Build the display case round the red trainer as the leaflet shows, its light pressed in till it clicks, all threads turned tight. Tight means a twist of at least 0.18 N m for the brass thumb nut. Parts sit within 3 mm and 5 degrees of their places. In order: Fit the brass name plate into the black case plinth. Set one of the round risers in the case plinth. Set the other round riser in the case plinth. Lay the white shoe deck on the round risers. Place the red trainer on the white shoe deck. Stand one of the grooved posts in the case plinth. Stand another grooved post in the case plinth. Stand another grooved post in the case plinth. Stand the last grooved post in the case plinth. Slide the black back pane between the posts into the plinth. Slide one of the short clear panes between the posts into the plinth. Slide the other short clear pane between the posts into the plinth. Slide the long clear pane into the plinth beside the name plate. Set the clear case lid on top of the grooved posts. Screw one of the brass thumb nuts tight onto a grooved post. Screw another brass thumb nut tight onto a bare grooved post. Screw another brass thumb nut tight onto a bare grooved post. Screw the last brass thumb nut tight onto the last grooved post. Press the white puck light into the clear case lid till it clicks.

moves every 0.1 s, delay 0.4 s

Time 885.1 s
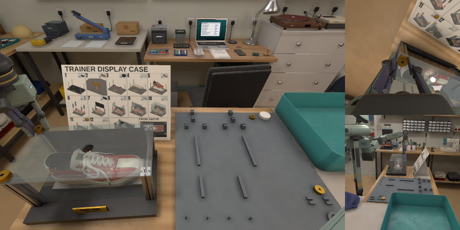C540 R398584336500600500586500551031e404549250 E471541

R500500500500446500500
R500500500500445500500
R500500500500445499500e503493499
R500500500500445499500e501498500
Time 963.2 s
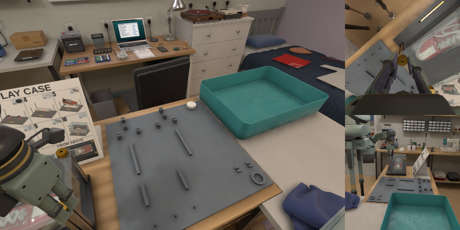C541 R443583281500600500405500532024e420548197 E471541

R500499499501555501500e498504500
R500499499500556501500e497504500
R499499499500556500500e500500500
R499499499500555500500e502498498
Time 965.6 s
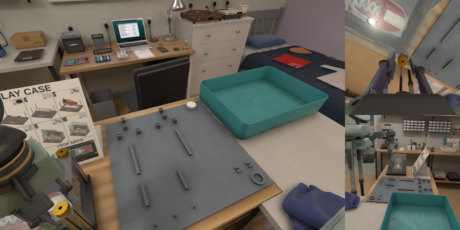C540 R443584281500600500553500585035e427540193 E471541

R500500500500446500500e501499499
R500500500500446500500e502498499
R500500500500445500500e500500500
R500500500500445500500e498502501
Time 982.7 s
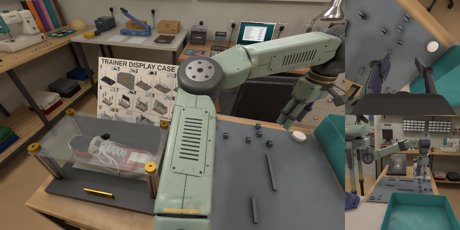C540 R603592354499600499593501538062e518547331 E509541

R531530515
R518533509502499499500
R507527506
R502518504
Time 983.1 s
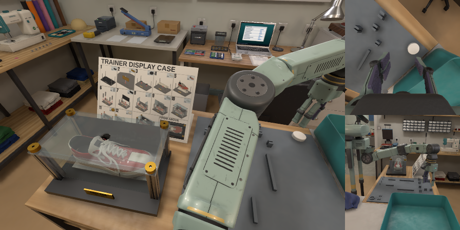C540 R621598361499600499591501542062e538552325 E509541

R500509502
R499503501500500500500
R499500500
hold
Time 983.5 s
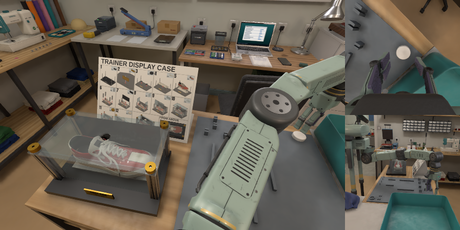C540 R628609365500600500590500543062e550559320 E509541

hold
hold
hold
hold
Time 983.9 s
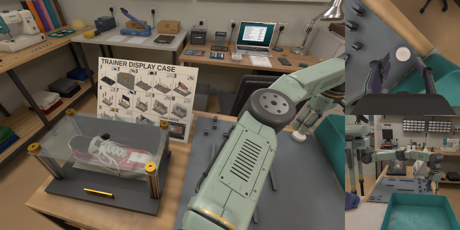C540 R628611365500600500590500543062e550560321 E509541

R501509500500500500496
R502519500
R502525500
R501525501501500500500
R500520500
R500512500
hold
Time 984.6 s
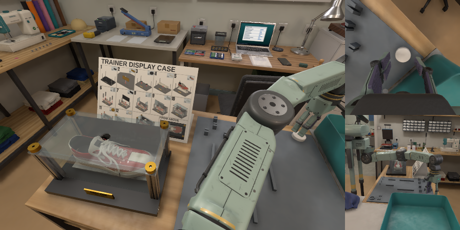C540 R629614365500600500590500543058e550562322 E509541

R500501500
R500500500
R500500500500500500478
hold
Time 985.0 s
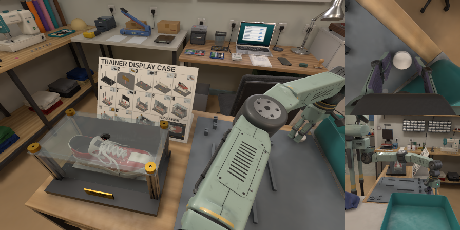C540 R629623365500600501590500543058e549566323 E509541

hold
hold
hold
hold
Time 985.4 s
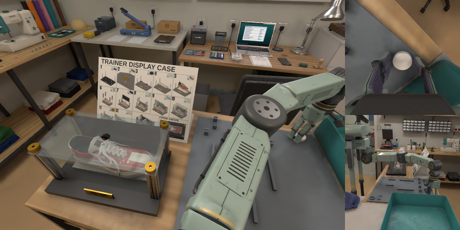C540 R629623365500600501590500543054e549566323 E509541

hold
hold
hold
hold
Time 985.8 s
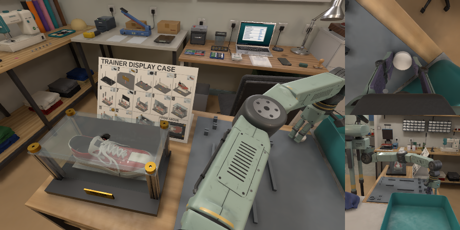C540 R629623365500600501590500543045e549566323 E509541

R500488500
R498475500
R489462498
R477459497
R462466495
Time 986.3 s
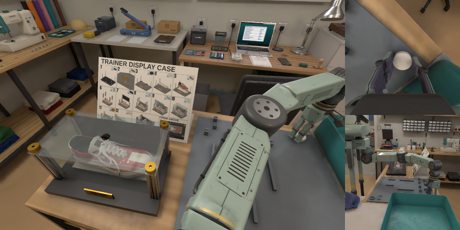C540 R629623365500600501590500543045e549565323 E509541

R452476492
R447483492
R446485491
R445486491
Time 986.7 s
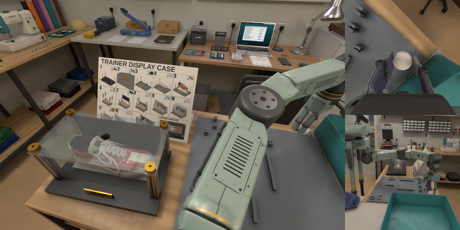C540 R624609364500600502590499543045e543558325 E509541

R444486491
R445486492e445485497
R446487491
R445486491
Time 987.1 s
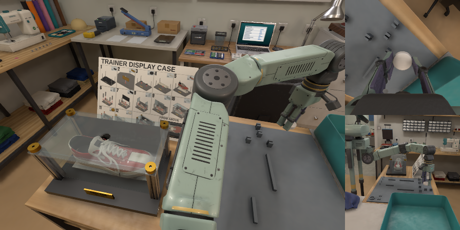C540 R600600360500600502590499543045e511548332 E509541

R444486492
R445487492
R445487491
R445486491
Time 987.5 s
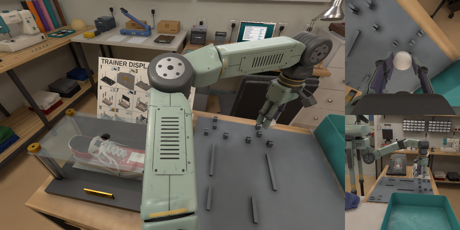C540 R577595356500600502590499543045e488543330 E509541

R444486492
R444487492499500500500
R446487492
R446487492e460500470
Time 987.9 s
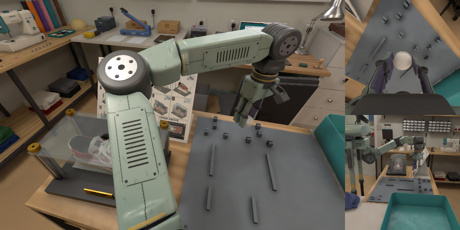C540 R557590353500600501590499543045e472541325 E509541

R445486491
R444486491
R446487492
R445487492
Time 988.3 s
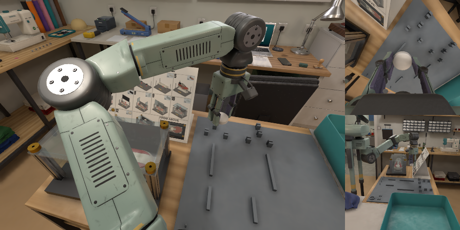C540 R534584349500600501590499543045e452541314 E509541

R446487491
R445487491e475504464
R446487492e480493458
R445486492e482493457
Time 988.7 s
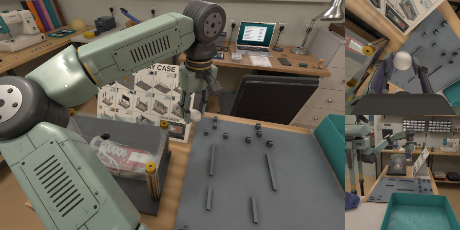C540 R511578346500600501590500543045e436543300 E509541

R446486491e486493458
R446487492e489493460
R446487492e492495464
R445490491e495492463
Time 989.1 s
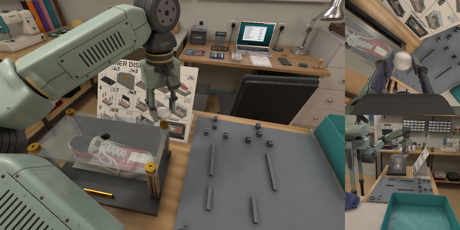C540 R485572341500600500590500543045e424543280 E509541

R449496492e495496468
R459509494e493507477
R472523496e491516485
R487524499e495510490
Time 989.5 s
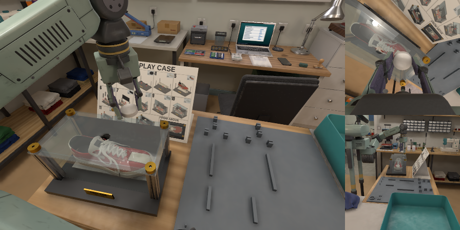C540 R464567338500600500590500543045e420542267 E509541

R495517500e498502492
R500508500e500498496
hold
hold
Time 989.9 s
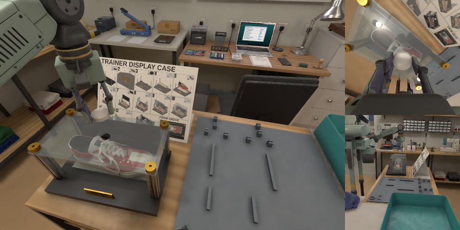C540 R447570335500600500590500543045e418544257 E509541

hold
hold
hold
hold
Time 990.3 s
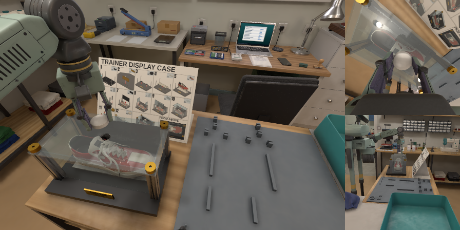C540 R446575335500600500590500543045e417544255 E509541

R503504494
R506508488
R506512487
R505513490
R503511495
R501508498
R500504500
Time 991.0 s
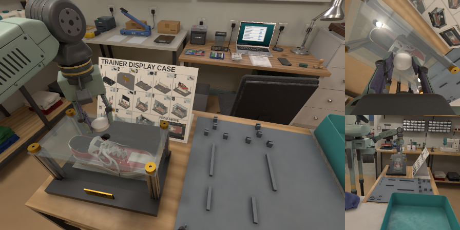C540 R447577332500600500590500543045e417545253 E509541

hold
hold
hold
R500500500
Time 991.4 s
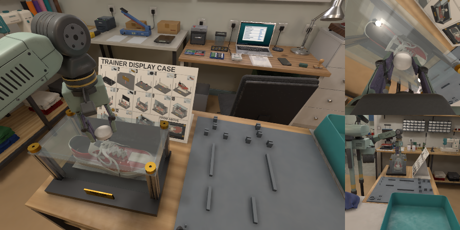C540 R448582330500600500590500543045e415548250 E509541

R500501500
R500502500
R500503500
R500503500
R500504500
R500503500
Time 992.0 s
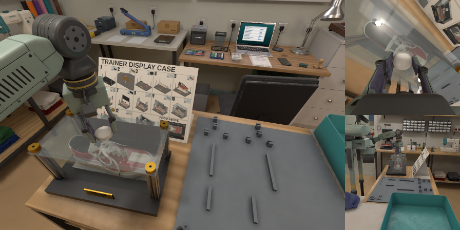C540 R448582330500600500590500543045e415548250 E509541

hold
hold
R500504500
R500506500
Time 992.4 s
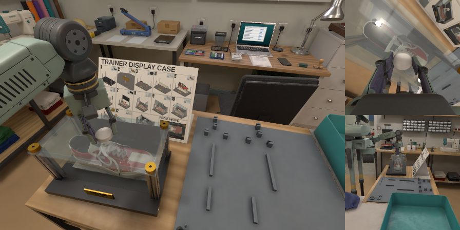C540 R448583330500600500590500543045e415549250 E509541

R501507499
R501508499
R501509499
R500511499
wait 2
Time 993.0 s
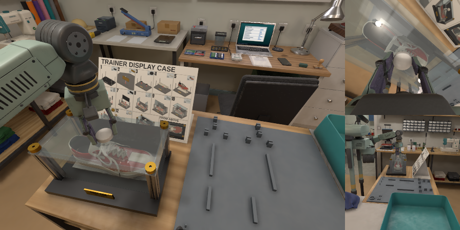C540 R448584330499600500590501543045e415549250 E509541

R501512500
R501514500
R501515499
hold
R501515499
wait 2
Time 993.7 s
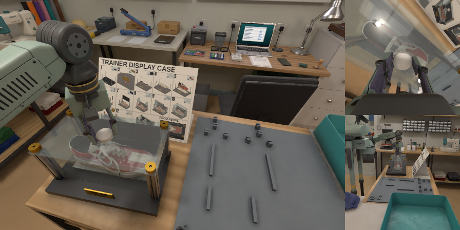C540 R448584330499600501590500543045e415550251 E509541

R501508499
R501502499
R501500499
R501498499
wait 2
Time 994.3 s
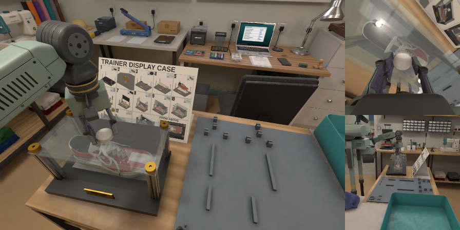C540 R448584330499600500590501543045e415549250 E509541

hold
R501499499500500499514
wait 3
R500499500
R500489499e503492499
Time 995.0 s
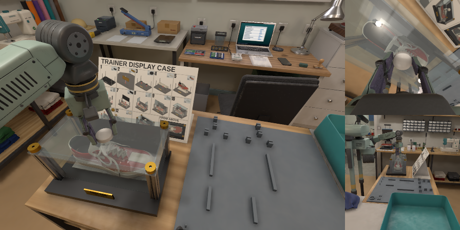C540 R448584330499600500590500543047e415549250 E509541

R500476498500500500530
R498464491
R497458484
R496460481
